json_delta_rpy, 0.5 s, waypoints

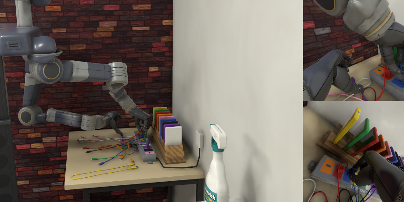R 556 59 58, 0 -11 -99, 95 -32 4, 0, tips 13 38 124, 16 54 126, 6 45 64, -10 43 56, -22 41 52. L 468 151 76, 68 19 -70, -35 -76 -55, 50, tips 15 -3 125, 15 -91 125, 6 -43 74, -10 -41 66, -21 -39 59. Base. Camera -71 -1752 739, 34 91 -26, 94 -35 -1

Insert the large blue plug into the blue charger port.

{"right": {"position": {"x": -3.6, "y": 1.0, "z": -16.3}, "rotation": {"roll": -1.5, "pitch": -0.2, "yaw": 0.0}, "thumb": {"thumb_x": 5.3, "thumb_y": 28.9, "thumb_z": -13.6}, "index": {"index_x": 5.7, "index_y": -29.9, "index_z": -15.9}, "middle": {"middle_x": 0.0, "middle_y": 0.0, "middle_z": -0.7}, "ring": {"ring_x": -0.4, "ring_y": -0.4, "ring_z": -0.4}, "little": {"little_x": 0.0, "little_y": 1.1, "little_z": -0.6}}, "left": {"position": {"x": 0.9, "y": 0.7, "z": -0.5}, "rotation": {"roll": 0.0, "pitch": 0.1, "yaw": 0.0}, "thumb": {"thumb_x": 0.6, "thumb_y": 0.6, "thumb_z": -0.7}, "index": {"index_x": -0.2, "index_y": -0.4, "index_z": 0.2}, "middle": {"middle_x": 0.0, "middle_y": -0.5, "middle_z": -0.4}, "ring": {"ring_x": 0.0, "ring_y": 0.0, "ring_z": 0.1}, "little": {"little_x": 0.3, "little_y": 0.0, "little_z": 0.0}}, "base": {"forward": -0.2, "left": -0.2, "turn_left": 0.0}}
